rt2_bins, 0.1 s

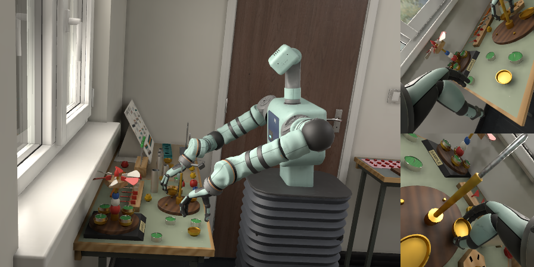R 496 10 50, 0 -1 -100, 96 27 0, 39, tips 13 11 104, 20 63 105, 6 63 105. L 420 382 113, 0 0 -100, -91 42 0, 61, tips 12 -2 105, 20 -76 105, 5 -76 105. Base. Camera 532 1634 689, -8 -97 -23, -99 6 9

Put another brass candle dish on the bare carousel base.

0 128 128 128 128 128 128 179 128 128 128 128 128 128 128 128 128 128 128 128 128 128 128 63 128 128 128 128 128 128 128 128 128 128 128 128
